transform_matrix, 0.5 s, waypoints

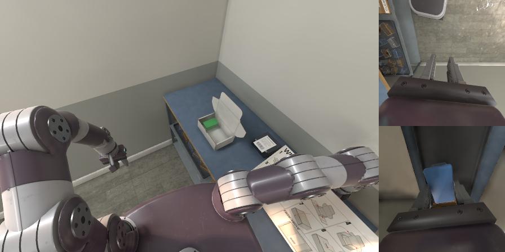R -40 -691 63, -8 -3 -100, 30 -95 1, 55. L 365 198 182, -4 0 -100, 1 100 0, 30. Base. Head -18 53. Camera 11 -25 843, 57 -18 -80, -31 -95 0
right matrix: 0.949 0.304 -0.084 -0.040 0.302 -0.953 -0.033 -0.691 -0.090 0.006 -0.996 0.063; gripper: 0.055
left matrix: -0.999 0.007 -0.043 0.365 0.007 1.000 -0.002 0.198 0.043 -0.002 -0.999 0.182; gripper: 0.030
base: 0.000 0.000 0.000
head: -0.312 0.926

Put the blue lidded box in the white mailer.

right matrix: 0.946 0.313 -0.089 -0.030 0.312 -0.950 -0.025 -0.688 -0.092 -0.004 -0.996 0.102; gripper: 0.046
base: 0.000 0.000 0.001
head: -0.309 0.927
